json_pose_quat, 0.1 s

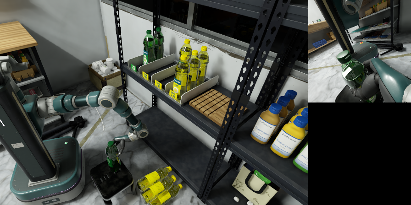R -143 -437 363, -58 58 -58, 71 71 0, 61, tips 13 14 125, 20 90 127, 4 90 125, -13 88 122, -28 89 109. Base. Camera -889 -469 1360, 74 -22 -64, -27 -96 1
{"arm": {"position": [-0.143, -0.437, 0.363], "rotation": [0.425, -0.339, -0.821, -0.175], "gripper": 0.061, "thumb": [0.013, 0.014, 0.125], "index": [0.020, 0.090, 0.127], "middle": [0.004, 0.090, 0.125], "ring": [-0.013, 0.088, 0.122], "little": [-0.028, 0.089, 0.109]}, "base": [0.000, 0.000, 0.000]}

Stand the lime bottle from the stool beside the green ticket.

{"arm": {"position": [-0.137, -0.443, 0.403], "rotation": [0.430, -0.319, -0.827, -0.169], "gripper": 0.046, "thumb": [0.018, 0.048, 0.116], "index": [0.020, 0.076, 0.128], "middle": [0.005, 0.072, 0.122], "ring": [-0.013, 0.087, 0.122]}}
